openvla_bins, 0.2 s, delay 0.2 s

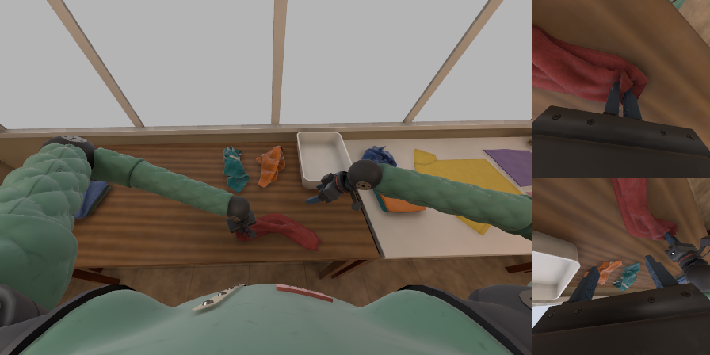R 186 64 680, -46 34 82, -61 54 -57, 81. L -100 236 794, 0 61 79, -92 32 -24, 8. Base. Head 0 52. Camera 793, 0 -61 -79

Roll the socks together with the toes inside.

128 128 128 128 128 128 188 133 114 116 128 128 128 5 128 128 128 128 128
